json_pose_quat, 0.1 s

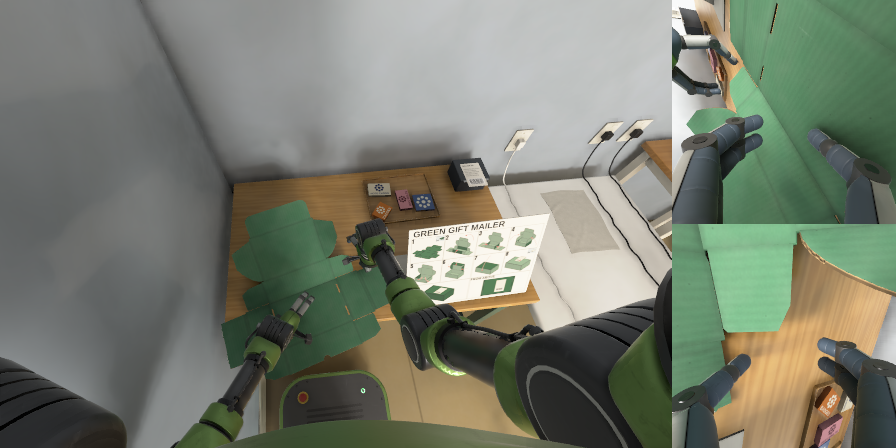R 557 -128 44, 50 17 -85, 79 29 53, 73, tips 0 -45 145, 12 44 147, -12 45 147. L 388 65 44, 67 -43 -61, -41 47 -78, 49, tips 0 35 146, 12 -31 147, -12 -31 147. Base. Camera 97 -6 1023, 51 -5 -86, -10 -99 0
{"right": {"position": [0.557, -0.128, 0.044], "rotation": [0.163, 0.552, 0.787, 0.224], "gripper": 0.073, "thumb": [0.000, -0.045, 0.145], "index": [0.012, 0.044, 0.147], "middle": [-0.012, 0.045, 0.147]}, "left": {"position": [0.388, 0.065, 0.044], "rotation": [0.247, -0.360, 0.821, -0.368], "gripper": 0.049, "thumb": [0.000, 0.035, 0.146], "index": [0.012, -0.031, 0.147], "middle": [-0.012, -0.031, 0.147]}, "base": [0.000, 0.000, 0.000]}

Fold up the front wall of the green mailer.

{"right": {"position": [0.555, -0.127, 0.038], "rotation": [0.163, 0.551, 0.787, 0.224], "middle": [-0.012, 0.044, 0.147]}, "left": {"position": [0.389, 0.064, 0.037], "rotation": [0.247, -0.360, 0.819, -0.373], "gripper": 0.064, "thumb": [0.000, 0.051, 0.147]}}
